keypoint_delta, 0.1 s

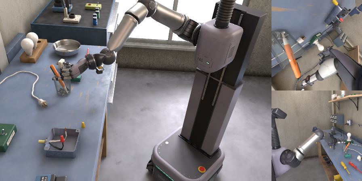R -269 577 871, -96 14 24, -22 15 -96, 60, tips 13 -10 103, 13 89 104, 5 37 62, -9 34 55. Camera 1612, 4 60 80, 100 -7 0

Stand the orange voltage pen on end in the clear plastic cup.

R547456488501500504499501496t499499500i500500500m500500500r500500500
